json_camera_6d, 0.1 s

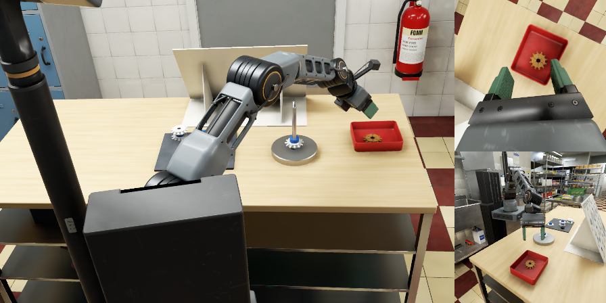R 394 -132 1481, 62 41 67, 49 47 -74, 68. Base. Camera 1747, -8 -81 -57
{"arm": {"position": [0.394, -0.132, 1.481], "rotation": [0.610, -0.787, -0.093, 0.488, 0.465, -0.739], "gripper": 0.068}, "base": [0.000, 0.000, 0.000]}

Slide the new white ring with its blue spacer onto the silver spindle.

{"arm": {"position": [0.349, -0.155, 1.460], "rotation": [0.603, -0.790, -0.111, 0.481, 0.471, -0.740], "gripper": 0.068}, "base": [0.000, 0.000, 0.000]}
